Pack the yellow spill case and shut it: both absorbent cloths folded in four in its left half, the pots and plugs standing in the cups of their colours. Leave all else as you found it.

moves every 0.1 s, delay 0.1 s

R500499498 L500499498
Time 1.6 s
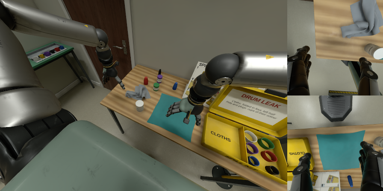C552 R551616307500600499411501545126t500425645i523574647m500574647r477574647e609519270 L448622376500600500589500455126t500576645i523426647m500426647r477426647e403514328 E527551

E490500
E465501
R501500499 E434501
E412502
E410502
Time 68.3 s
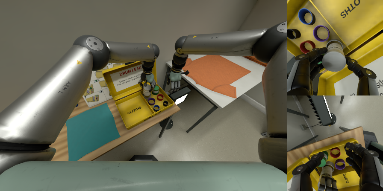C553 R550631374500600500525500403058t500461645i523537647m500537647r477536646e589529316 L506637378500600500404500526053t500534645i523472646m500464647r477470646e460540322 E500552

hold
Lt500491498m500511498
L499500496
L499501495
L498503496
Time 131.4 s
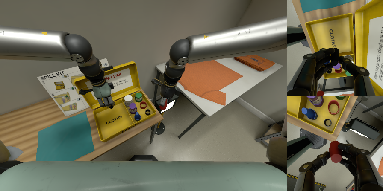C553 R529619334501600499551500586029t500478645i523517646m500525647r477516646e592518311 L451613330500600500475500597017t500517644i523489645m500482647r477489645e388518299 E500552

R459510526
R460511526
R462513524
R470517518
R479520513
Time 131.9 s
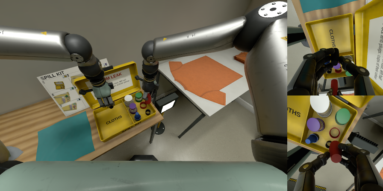C553 R505626350500600500551500586029t500478645i523517646m500525647r477516646e564525321 L451613330500600500475500597017t500517644i523489645m500482647r477489645e388518299 E500552

R490520507
R497519502
R500515500
R501510499
R501504499
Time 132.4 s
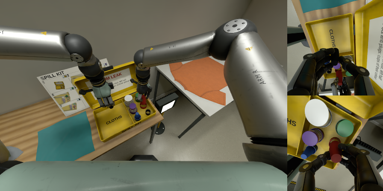C553 R500637353500600500551500586029t500478645i523517646m500525647r477516646e559532323 L451613330500600500475500597017t500517644i523489645m500482647r477489645e388518299 E500552

R501500499500500501500
hold
R501499498
hold
hold
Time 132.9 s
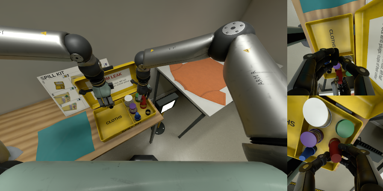C553 R500637353500600500551500586029t500478645i523517646m500525647r477516646e560532323 L451613330500600500475500597017t500517644i523489645m500482647r477489645e388518299 E500552

hold
R502499499
hold
hold
hold
R501499498
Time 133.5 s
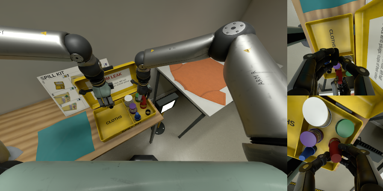C553 R500638353500600500551500586029t500478645i523517646m500525647r477516646e560532323 L451613330500600500475500597017t500517644i523489645m500482647r477489645e388518299 E500552

R502500496
R503502496
R503503497
R502504498
R501504498
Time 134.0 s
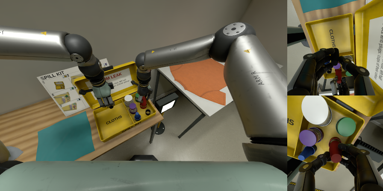C553 R501639352500600500551500586029t500478645i523517646m500525647r477516646e561533323 L451613330500600500475500597017t500517644i523489645m500482647r477489645e388518299 E500552

R501504499
R501504499
R501505499
R501505498
R501504498
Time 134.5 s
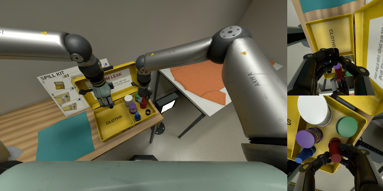C553 R501642352500600500551500586029t500478645i523517646m500525647r477516646e561535324 L451613330500600500475500597017t500517644i523489645m500482647r477489645e388518299 E500552

R501504499
R501504499 Lt500495499m500511496
R501504499
R501504499
R501505499
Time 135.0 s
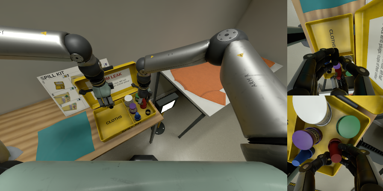C553 R501645352500600500550500586029t500478645i523517646m500525647r477516646e560536324 L451613330500600500475500597017t500518645i523489645m500483647r477489645e388518299 E500552

R501505499
R501504499
R501499499
hold
Lt500493498m500509497
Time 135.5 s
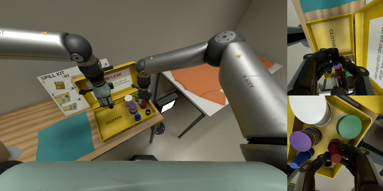C553 R501646352500600500550500586029t500478645i523517646m500524647r477516646e560537324 L451613330500600500475500597017t500518645i523489645m500483647r477489645e388518299 E500552

hold
hold
hold
Rt500506499
Rt500503500m500494499
Rt500500499m500501500
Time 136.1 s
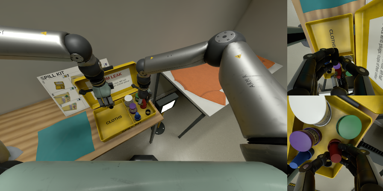C553 R501646352500600500550500586029t500478645i523517646m500524647r477516646e560537324 L451613330500600500475500597017t500517645i523489645m500483647r477489645e388518299 E500552

Rt500500499i500501500r500501500
R501499499t500500499m500501500
Rt500499500i500502500m500501500r500502500
Rt500498500i500503500m500502500r500503500
Rt500495500i500506500m500505499r500506500
Rt500495500i500507500m500503499r500507500
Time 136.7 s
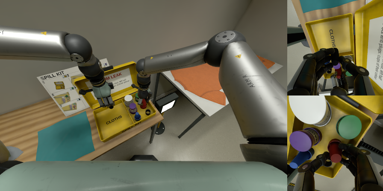C553 R501646352500600500551500586034t500475645i523519646m500527648r477519646e560537324 L451613330500600500475500597017t500517645i523489645m500483647r477489645e388518299 E500552

Rt500497500i500506501m500500499r500506501
Rm500497500r500504501
hold
hold
R501496499i500501500r500501500 L505500499
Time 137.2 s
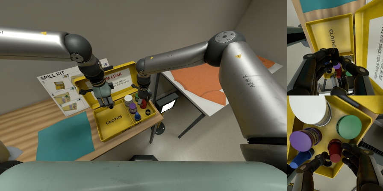C553 R501646352500600500550500586037t500472645i523526646m500527647r477526647e560537324 L451613330500600500475500597017t500517645i523489645m500483647r477489645e388518299 E500552

R501491499 L510502500
R503483498 L520504502
R505475497 L530506503
R512472495 L539509505
R521474491 L545511506
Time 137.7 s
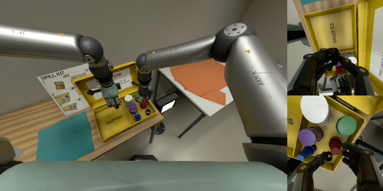C553 R502638351500600500551500586037t500472645i523526647m500526647r477526647e562533323 L461615331500600500475500597017t500517645i523489645m500483647r477489645e395518304 E500552

R532481486 L549512506e546504525
R542490482 L550511506e547504522
R548495479 L549511506e547509520
R550497478500500499500 L549512506e547510517
R550498478 L546513506
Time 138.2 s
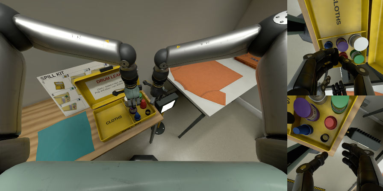C553 R525631341500600501551500586037t500472645i523526647m500526647r477526647e586525316 L490623336500600500475500597017t500517645i523489645m500483647r477489645e424522319 E500552

R550498477 L543513506
R547499478 L537516504
R540499482 L528520503
R530499486 L516522502
R520498490 L506521500
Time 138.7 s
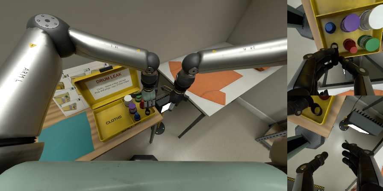C553 R546631332499600501551500586037t500472645i523526647m500526647r477526647e605525306 L507632339500600500475500597017t500517645i523489645m500483647r477489645e440528323 E500552

R509499494 L500516499
R502499498 L498512499
L499506499
R499499499 L499502499
hold
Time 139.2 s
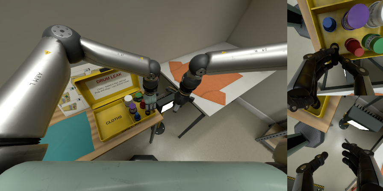C553 R551631330500600500550500586037t500472645i523526647m500526647r477526647e611526302 L508639338500600500475500597017t500517645i523489645m500483647r477489645e443534324 E500552

hold
hold
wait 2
R498499499 L498499500
hold
R498499499 L498499499
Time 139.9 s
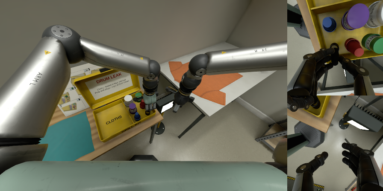C553 R551631330500600500551500586037t500472645i523526647m500526647r477526647e610526303 L508639339500600500475500597017t500517645i523489645m500483647r477489645e443534324 E500552

hold
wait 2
L498500497
L497501495
L497503496
L498504497
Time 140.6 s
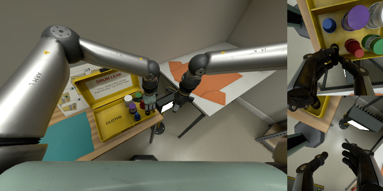C553 R550631330500600500551500586037t500472645i523526647m500526647r477526647e610526303 L507640338500600500475500597017t500517645i523489645m500483647r477489645e442535324 E500552

L499504498
L499504499
L499505499
L499505499
L499505499
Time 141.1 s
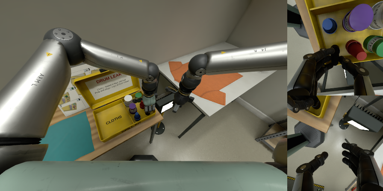C553 R550631330500600500551500586037t500472645i523526647m500526647r477526647e610526303 L507643338500600500475500597017t500517645i523489645m500483647r477489645e443537325 E500552

L499504499e504501500
L499504499
L499504499
L498505498
L499505499
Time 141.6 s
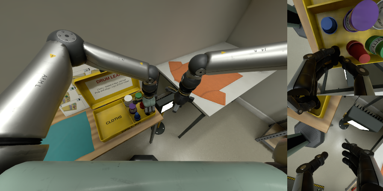C553 R550631330500600500551500586037t500472645i523526647m500526647r477526647e610526303 L507646338500600500475500597017t500517645i523489645m500483647r477489645e443538325 E500552

L499505499
L499504499
L499504499
L499499499
hold
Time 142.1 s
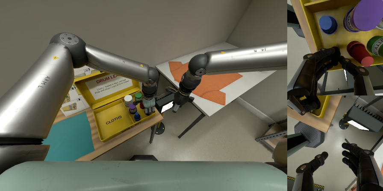C553 R550631330500600500551500586037t500472645i523526647m500526647r477526647e610526303 L507648338500600500475500597017t500517645i523489645m500483647r477489645e444539325 E500552

hold
hold
hold
hold
R498498499500504500500 Lt500494498m500507498
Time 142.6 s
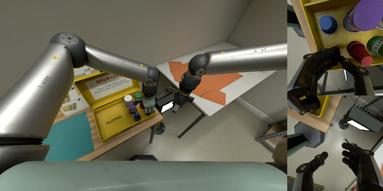C553 R550631330500600500551500586037t500472645i523526647m500526647r477526647e610526303 L507648338500600500475500597017t500517645i523489645m500483647r477489645e444539325 E500552

R498498500500508500500 L498499499t500498499m500502499
R497498501500514500500 Lt500501500m500499500
R495497502500520500500 L499498499i500499500r500499500
R494496503500526500500 L499495499t500501500i500498500r500498500
R494495504500530500500 L499489499t500501500m500499500
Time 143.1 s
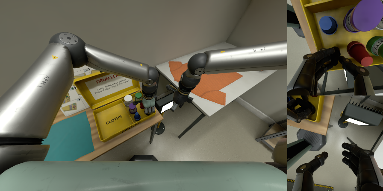C553 R549630331500600500571500570037t500472645i523526647m500526647r477526647e609526304 L507647338500600500475500597020t500518645i523489645m500481647r477489645e443538325 E500552

R494496503500531500500 L498481499t500503500i500496500m500497500r500496500
R494496503500531500500e495500504 L497474499t500504500i500494501r500494501
R494495503500531500500e494499504 L491471500500502500500i500494501m500499500r500494501
R494495504500531500500e495500504 L483471501500504501500i500495501r500495501
R493495504500531500500 L473474502500506500500
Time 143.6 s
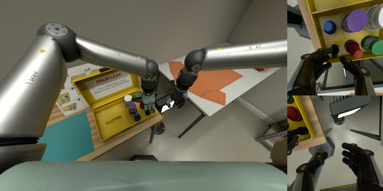C553 R546628333500600500598500519037t500472645i523526647m500526647r477526647e607527305 L504635338500600500477500597026t500522645i523483646m500478647r477483646e438529323 E500552

R493495503500531500500 L465479502500508500500i500498501r500498501
R493496503500531500500 L459482503499509500500i500498501
R494496504500531500500 L458484503499509500500
R495496504500531500500e494499504 L461486503500509500500e468487488
R494495503500531500500e490490503 L467489502500508500500
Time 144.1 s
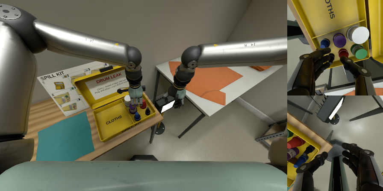C553 R544626336500600500594500466037t500472645i523526647m500526647r477526647e606528307 L487625340500600500490500600026t500522645i523480647m500479647r477480647e422523319 E500552

R494495503500531500500e491491503 L476491501500506500500
R495495503500531500500e494498503 L484494500
R495496504500531500500e495502504 L493497500500501501500
R495496504499532500500e496502504
R495496503499531500500e494501504
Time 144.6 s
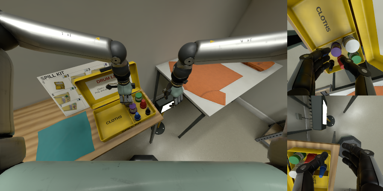C553 R541624338500600500559500419037t500472645i523526647m500526647r477526647e603525309 L475622341500600500500500600026t500522645i523480647m500479647r477480647e413519315 E500552

R494496503500530500500e492493502 L500499499500500500500
R494496503501527500500e492492502
R496496502500523500500e495497502
R497497501500517500500
R498498500500511500500
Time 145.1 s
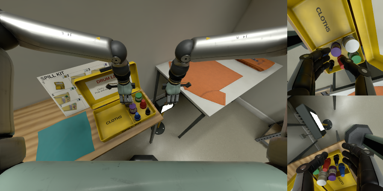C553 R539622341500600499510499401037t500472645i523526647m500526647r477526647e599523310 L475622341500600500500500600026t500522645i523480647m500479647r477480647e413519315 E500552

hold
R500499499500501500500
hold
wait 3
R501500499 L501500499
hold
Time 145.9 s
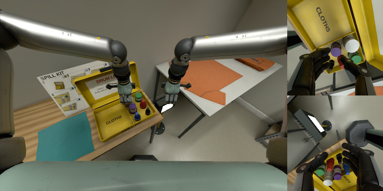C553 R538621341500600499500499400037t500472645i523526647m500526647r477526647e599523310 L475621341500600500500500600026t500522645i523480647m500479647r477480647e413519315 E500552

hold
R500499498
hold
Li500499500r500499500
Lt500507503i500488503m500493502r500488503
Lt500525505i500462503m500476504r500461503
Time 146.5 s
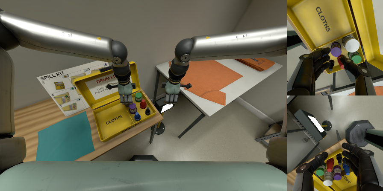C553 R538622341500600499500499400037t500472645i523526647m500526647r477526647e599524310 L476622341500600500500500600026t500523645i523479647m500479647r477479647e413519315 E500552

Lt500539503i500435492m500459502r500435492
Lt500544498i500433481m500456497r500433481
Lm500469495
Lt500520496
Lt500512496i500491493r500491493
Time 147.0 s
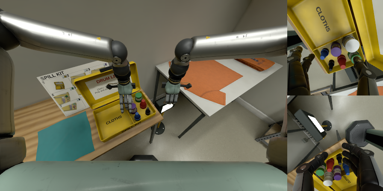C553 R538622341500600499500499400037t500472645i523526647m500526647r477526647e599524310 L476622341500600500500500600115t500565648i523406636m500432648r477406636e413519315 E500552

Lt500506498
Ri500501500r500501500
Rt500493503i500510502m500507502r500511502 Lm500499500
Rt500478505i500531503m500522504r500531503
Rt500462503i500561492m500537502r500561491
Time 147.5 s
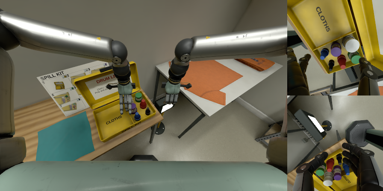C553 R538622341500600499500499400039t500471645i523529647m500528647r477529647e599524310 L476622341500600500500500600126t500576645i523397629m500427646r477397629e413519315 E500552

Rt500463499i500557486m500539498r500557486
Rt500469495i500539485m500528495r500539485
Ri500517490m500514496r500518490
Ri500511492r500510493
Rt500496498i500509493r500508493
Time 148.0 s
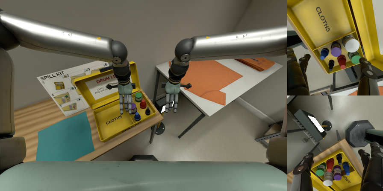C553 R538622341500600499500499400126t500428646i523594636m500572647r477594636e599524310 L476622341500600500500500600126t500576645i523397629m500426646r477397629e413519315 E500552

Rt500498499r500506495 B500501501
B496505508
B490512520
B482521535
B476529548
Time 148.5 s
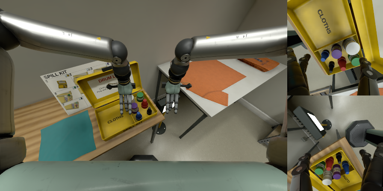C553 R538622340499600499500499400126t500424645i523603629m500573647r477603629e594523309 L475622340499600499500501600126t500576645i523397629m500426646r477397629e408519311 E500552

B470535558
B466539566
B463541572
B463541572
B464540570
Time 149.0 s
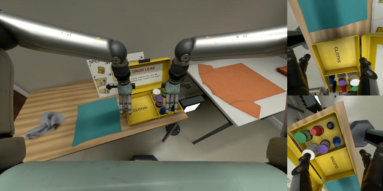C553 R539621340500600499500499400126t500424645i523603629m500573647r477603629e595523310 L476622341500600499500501600126t500576645i523397629m500426646r477397629e409519310 E500552

B468537564
B472532557
B477526545
B484519533
B491511519
